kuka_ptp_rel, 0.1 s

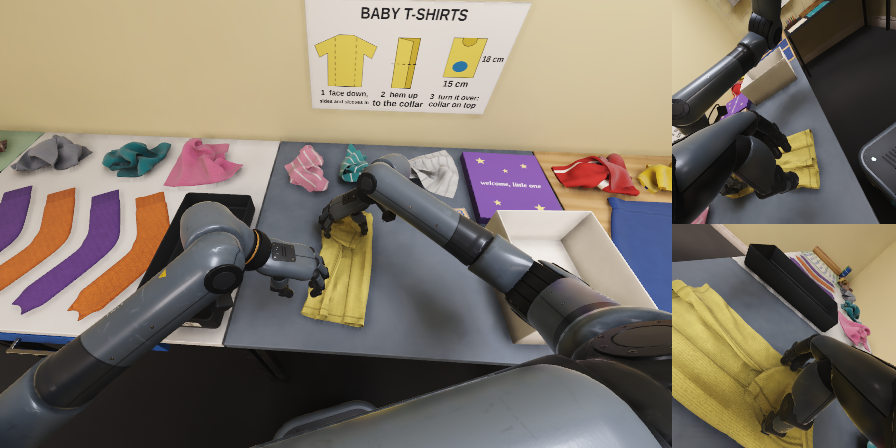R joints 24 36 -31 94 64 -70 -42, 556 -155 37, -2 -7 -100, 30 95 -7, 78, tips 16 -1 124, 28 94 125, 6 94 124, -17 94 121. L joints 23 39 -46 132 61 -76 -21, 369 -11 143, -1 0 -100, 5 100 0, 30, tips 17 -24 124, 26 -70 125, 6 -70 125, -15 -70 121. Torso joints 696. Base. Head -14 53. Camera 123 -18 663, 59 -15 -79, -25 -97 0

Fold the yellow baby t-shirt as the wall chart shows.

R: PTP_REL {A1 0.13, A2 0.56, A3 0.52, A4 1.42, A5 0.29, A6 -0.99, A7 0.96}
R: GRIP(75.5)
R: SET_thumb({thumb_x -0.2, thumb_y 2.1, thumb_z 0.0})
R: SET_index({index_x 0.4, index_y -2.3, index_z 0.0})
R: SET_middle({middle_x 0.0, middle_y -1.6, middle_z 0.0})
R: SET_ring({ring_x -0.3, ring_y -1.3, ring_z 0.0})
L: GRIP(30.2)
